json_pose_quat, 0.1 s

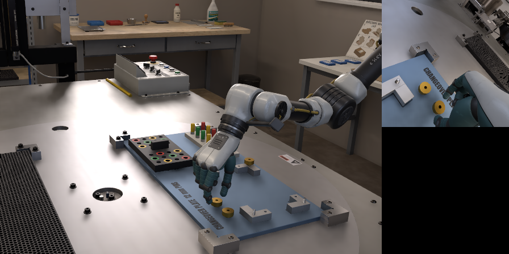R 605 -472 37, 0 0 -100, 98 -21 0, 20, tips 15 22 124, 15 71 125, 6 43 74, -10 40 66, -21 39 59. Base. Camera 1471 -51 533, -82 -47 -33, -51 86 4
{"arm": {"position": [0.605, -0.472, 0.037], "rotation": [0.001, -0.777, -0.629, 0.000], "gripper": 0.020, "thumb": [0.015, 0.022, 0.124], "index": [0.015, 0.071, 0.125], "middle": [0.006, 0.043, 0.074], "ring": [-0.010, 0.040, 0.066], "little": [-0.021, 0.039, 0.059]}, "base": [0.000, 0.000, 0.000]}

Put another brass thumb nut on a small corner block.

{"arm": {"position": [0.606, -0.472, 0.026], "rotation": [0.001, -0.777, -0.629, -0.001], "index": [0.015, 0.070, 0.125]}}
